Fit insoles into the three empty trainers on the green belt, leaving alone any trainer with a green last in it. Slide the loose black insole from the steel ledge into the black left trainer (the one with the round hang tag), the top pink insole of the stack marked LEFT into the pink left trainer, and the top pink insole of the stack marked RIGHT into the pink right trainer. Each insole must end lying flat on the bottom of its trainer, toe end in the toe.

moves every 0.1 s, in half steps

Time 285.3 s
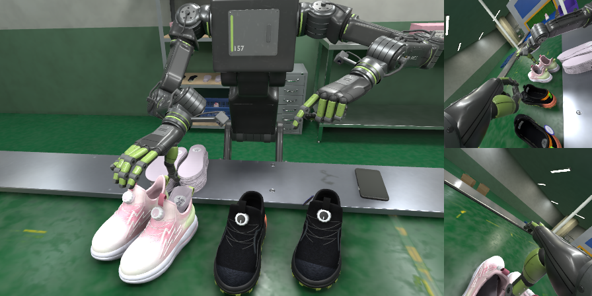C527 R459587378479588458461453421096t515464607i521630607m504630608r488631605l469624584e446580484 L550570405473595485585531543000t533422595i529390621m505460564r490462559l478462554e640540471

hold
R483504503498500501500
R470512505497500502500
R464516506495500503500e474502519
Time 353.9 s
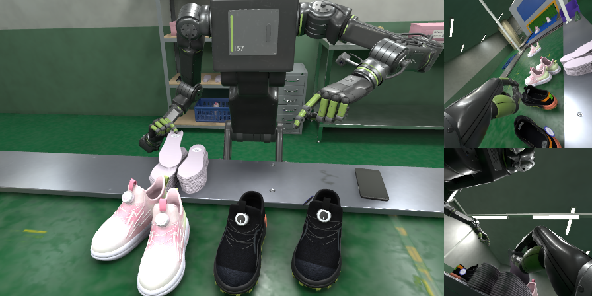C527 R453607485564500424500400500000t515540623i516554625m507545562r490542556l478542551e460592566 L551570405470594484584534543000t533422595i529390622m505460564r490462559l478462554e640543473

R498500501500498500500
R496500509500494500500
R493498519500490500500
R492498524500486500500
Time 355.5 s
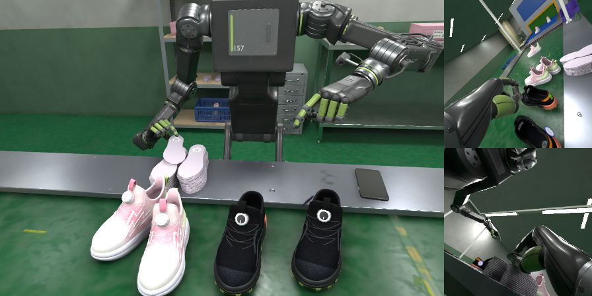C527 R452612490571513431510401491000t516540624i516554625m507545562r490543556l478542551e454590568 L551570405470594484584534543000t533422595i529390622m505460564r490462559l478462554e640543473

R498502501
hold
hold
R500484500488500489500
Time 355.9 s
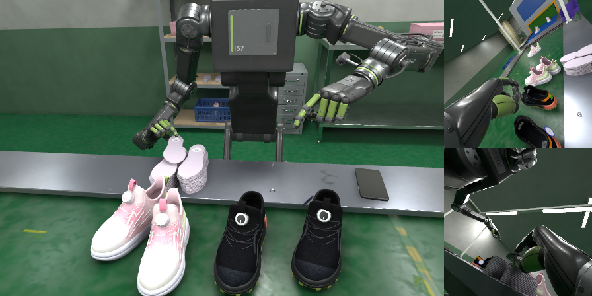C527 R452611491572513431509401491000t516540624i516554625m507545562r490543556l478542551e454590568 L551570405470594484584534543000t533422595i529390622m505460564r490462559l478462554e640543473

R500472500480498480500t500508497i502489496e503510482
R502480499486492485500
R502492499496488493500
R500502500501492502500
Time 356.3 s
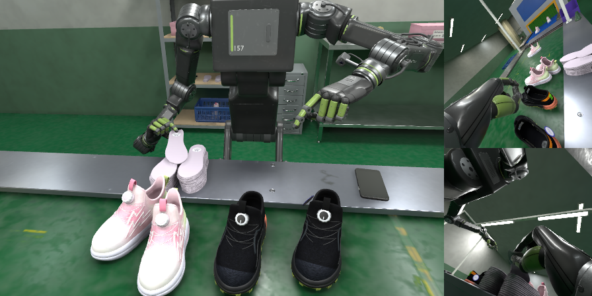C527 R452608490576500435500400500000t515540624i516554625m507545562r490543556l478542551e453592565 L551570405470594484584534543000t533422595i529390622m505460564r490462559l478462554e640543473

R501510502504498507500
R501512502507500507500
R499512503506500506500
R498512501506500506500
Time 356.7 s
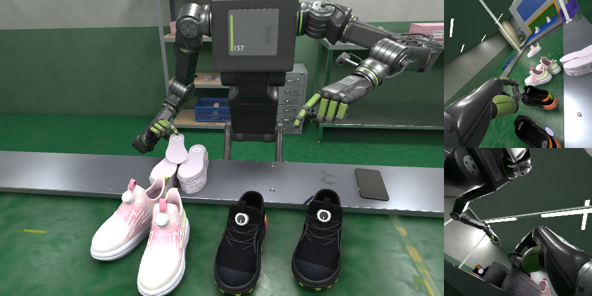C527 R452611491576507435505400496000t515540624i516554625m507545562r490543556l478542551e452591565 L551570405470594484584534543000t533422595i529390622m505460564r490462559l478462554e640543473

R500512500505500508500
hold
hold
hold
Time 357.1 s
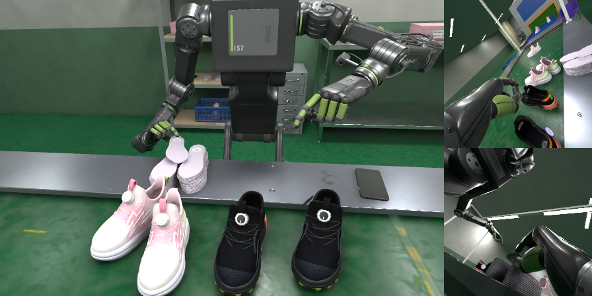C527 R452612491576510435508401494000t515540624i517554625m507545562r490543556l478542551e452591565 L550570405470594484584534543000t533422595i529390622m505460564r490462559l478462554e640543473

Rt500504499i501494498
Rt501500500i500499500
Rt500498500i500502500
Rt500496500i500504500
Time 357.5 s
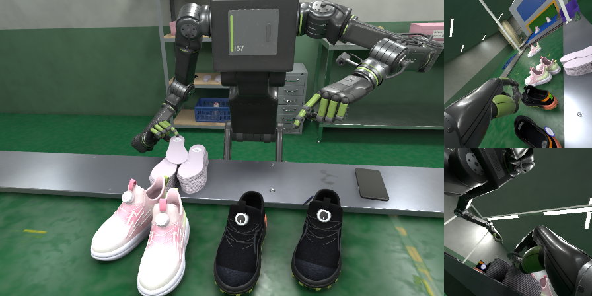C527 R452612491576510435508401494000t515538624i516556625m507545562r490543556l478542551e452591565 L551570405470594484584534543000t533422595i529390622m505460564r490462559l478462554e640543473

Rt500489500i499511499m500500502r500499502l500499501
Rt500487500i499513499m500497504r500498506l501498505
Rt500491500i499510500m500497506r500499504l500499503
Rm500499508r500497504l501498505
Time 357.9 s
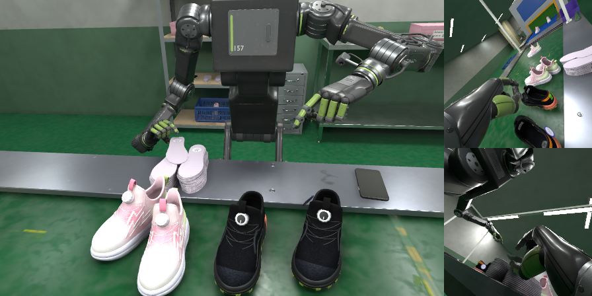C527 R452612491576510435508401494014t515526624i515568625m507543567r490541560l478540555e452591565 L551570405470594484584534543000t533422595i529390622m505460564r490462559l478462554e640543473

Rm500500506r500499505l501499504
Rm500502504
Rm500500502
Rm500500502r500500502l500500501
Rr500500501l500500501
hold
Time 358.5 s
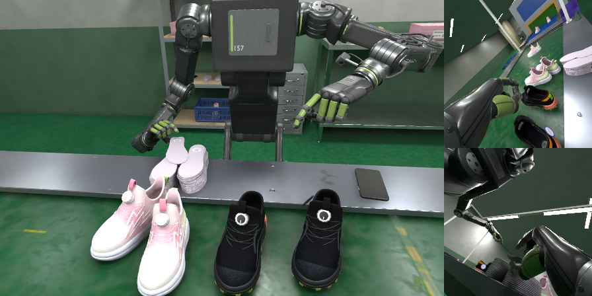C527 R452612491576510435508401494016t515525624i515569625m507543574r490540566l479539559e452591565 L551570405470594484584534543000t533422595i529390622m505460564r490462559l478462554e640543473

hold
R485500510t500494500i500505500
R471500518
R466498521
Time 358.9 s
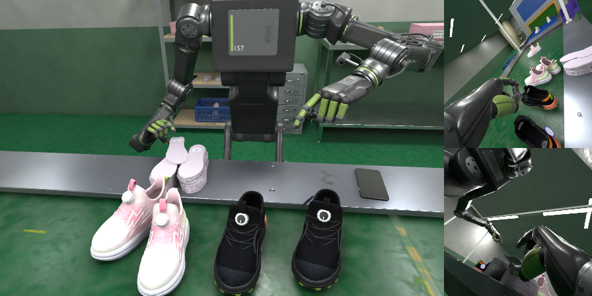C527 R448612493576510435508401494023t515521624i515573625m507543574r490540566l479539559e450590565 L551570405470594484584534543000t533422595i529390622m505460564r490462559l478462554e640543473

R470498519501498502500t500494500i500506500
R479490508505494511500t500485500i500515500
R486482497507492522500
R490480492505490527500t500490500e465478515
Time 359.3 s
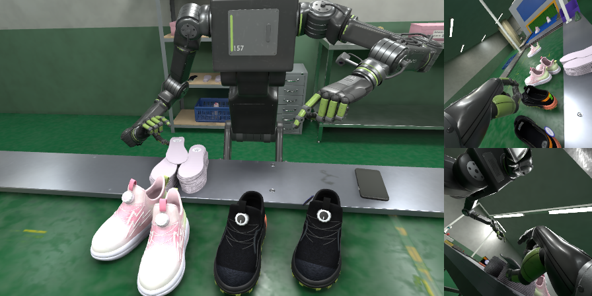C527 R444610494577521439520402491043t515507624i515587625m507543574r490540566l479539559e445588567 L550570405470594484584534543000t533422595i529390622m505460564r490462559l478462554e640543473

R491480489506488529500
R491480489506488529500
R491478489506488529500
R492478491506488529500
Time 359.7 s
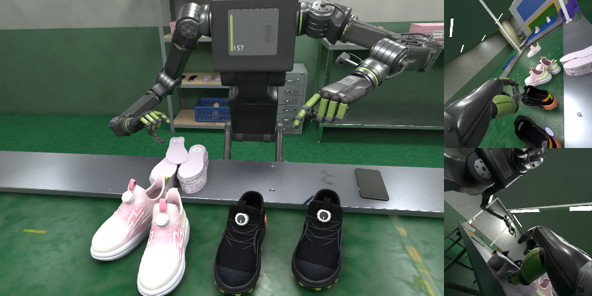C527 R442607492575541448542410489046t515505624i515588625m507543574r490540566l479539559e438583569 L550570405470594484584534543000t533422595i529390622m505460564r490462559l478462554e640543473

R494480490506490529500
R500482486506490529500
R508482483508488531500
R512482481508486531500
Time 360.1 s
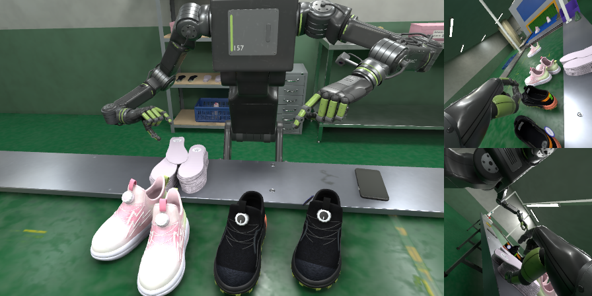C527 R442604489567560457562422489046t515505624i515588625m507543574r490540566l479539559e431579570 L550570405470594484584534543000t533422595i529390622m505460564r490462559l478462554e640543473

R513484480508486531500
R515484479509488532500e464476495
R516484480508488531500e462474493
R514484482508488531500
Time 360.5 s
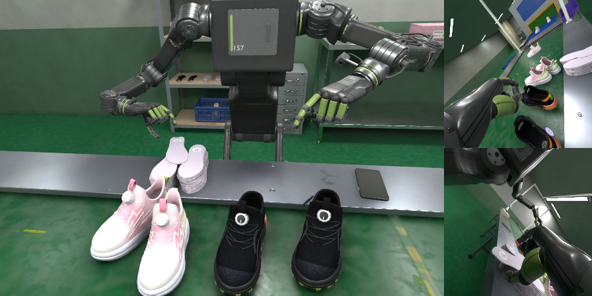C527 R445602485555577468580440491046t515505624i515588625m507543574r490540566l479539559e424574569 L550570405470594484584534543000t533422595i529390622m505460564r490462559l478462554e640543473

R513484480506488532500
R513484480506488532500
R516486480508488531500
R517494482508488528500
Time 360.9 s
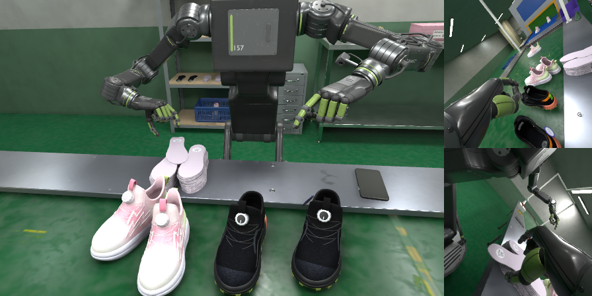C527 R447600481539589476591459496046t515505624i515588625m507543574r490540566l479539559e415569563 L550570405470594484584534543000t533422595i529390622m505460564r490462559l478462554e640543473

R520502483505488527500
R522508482505490527500
R523508483507490526500
R521508484507490526500
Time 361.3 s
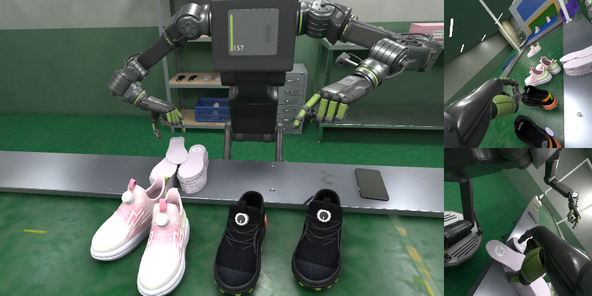C527 R452602477519597485598481503046t515505624i515588625m507543574r490540566l479539559e408566554 L550570405470594484584534543000t533422595i529390622m505460564r490462559l478462554e640543473

R521508484504490526500
R521510484504490526500
R519508486506490525500
R511504491504494514500
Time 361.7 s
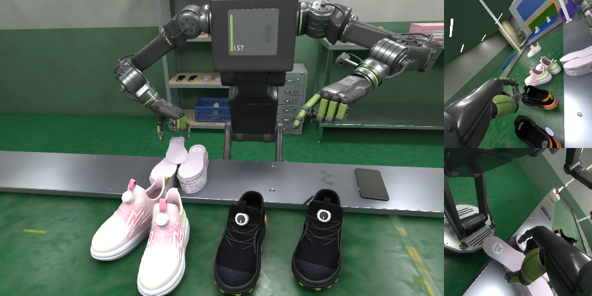C527 R455604474502599490599499510046t515505624i515588625m507543574r490540566l479539559e404564542 L550570405470594484584534543000t533422595i529390622m505460564r490462559l478462554e640543473

R506500498500498504500
R502498503
hold
hold
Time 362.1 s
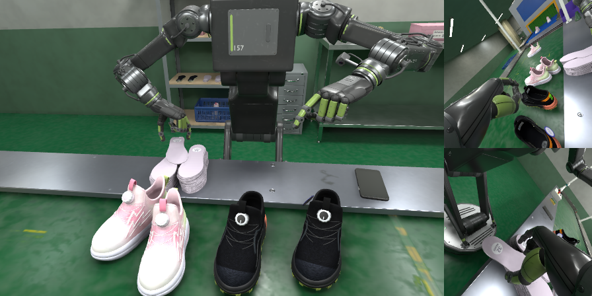C527 R455604474501599490599500510046t515505624i515588625m507543574r490540566l479539559e404565541 L550570405470594484584534543000t533422595i529390622m505460564r490462559l478462554e640543473

hold
R501512502t500505500i500496500
R499524503t500511500i500490500m500500499r500501498l500500499
R500528504t500505500i500495500m499500500r500501500l501500500
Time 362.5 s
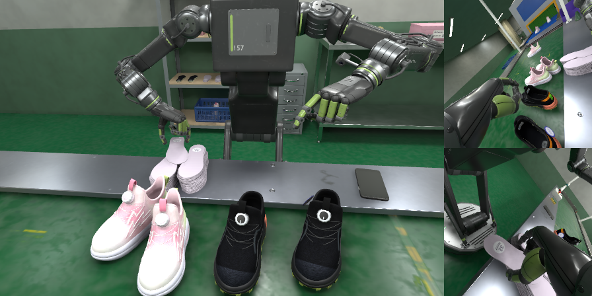C527 R455608474501599490599500510036t515512624i515582625m507543573r490540565l479539559e405565542 L550570405470594484584534543000t533422595i529390622m505460564r490462559l478462554e640543473

R500528504t500499500i500501500r500500501l500500501
R500530504m500500501l500500501
R499526503
R501516502
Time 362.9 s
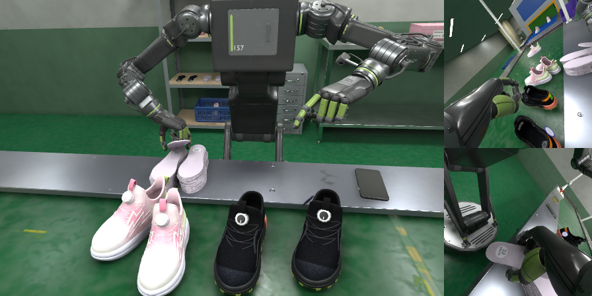C527 R455614474501599490599500510040t515509624i515585625m506543574r490540566l479539560e406567543 L550570405470594484584534543000t533422595i529390622m505460564r490462559l478462554e640543473

hold
hold
Rt500506500i500494500
Ri500489500
